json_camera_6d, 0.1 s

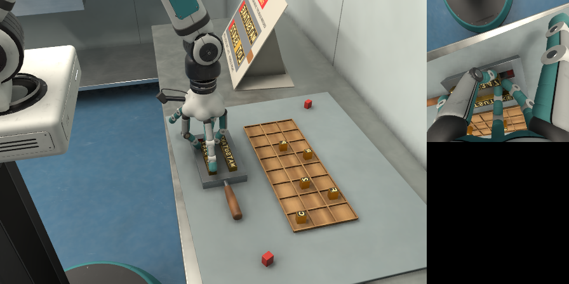R -23 -2 996, 0 80 60, 87 -29 39, 16, tips 0 -17 148, 109 -35 132, 9 12 146, -9 13 148, -108 -35 133. Base. Camera 656, -4 -79 -61
{"arm": {"position": [-0.023, -0.002, 0.996], "rotation": [-0.488, -0.524, 0.698, 0.873, -0.291, 0.392], "gripper": 0.016, "thumb": [0.000, -0.017, 0.148], "index": [0.109, -0.035, 0.132], "middle": [0.009, 0.012, 0.146], "ring": [-0.009, 0.013, 0.148], "little": [-0.108, -0.035, 0.133]}, "base": [0.000, 0.000, 0.000]}

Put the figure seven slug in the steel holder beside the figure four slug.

{"arm": {"position": [-0.023, -0.002, 0.997], "rotation": [-0.487, -0.524, 0.699, 0.873, -0.291, 0.391], "gripper": 0.018, "thumb": [0.000, -0.017, 0.147], "index": [0.110, -0.036, 0.132], "middle": [0.010, 0.013, 0.146], "ring": [-0.010, 0.015, 0.148], "little": [-0.108, -0.035, 0.133]}, "base": [0.000, 0.000, 0.000]}
